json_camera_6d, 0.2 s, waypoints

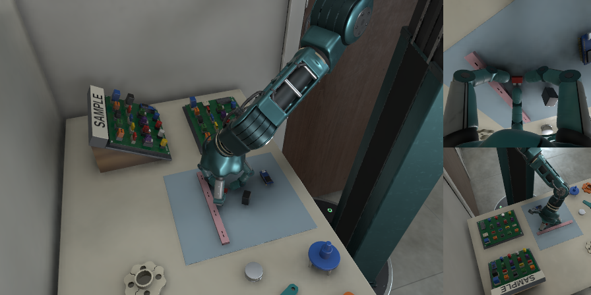R 4 104 791, 0 74 67, 76 43 -48, 30, tips 0 -23 137, 20 12 136, -20 11 137. Base. Camera 1370, 0 -74 -67
{"arm": {"position": [0.004, 0.104, 0.791], "rotation": [0.647, -0.514, 0.564, 0.763, 0.431, -0.482], "gripper": 0.030, "thumb": [0.000, -0.023, 0.137], "index": [0.020, 0.012, 0.136], "middle": [-0.020, 0.011, 0.137]}, "base": [0.000, 0.000, 0.000]}

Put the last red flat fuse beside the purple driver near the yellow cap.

{"arm": {"position": [0.004, 0.105, 0.791], "rotation": [0.647, -0.514, 0.564, 0.763, 0.431, -0.482], "gripper": 0.030, "thumb": [0.000, -0.023, 0.137], "index": [0.020, 0.012, 0.137], "middle": [-0.020, 0.012, 0.137]}, "base": [0.000, 0.000, 0.000]}
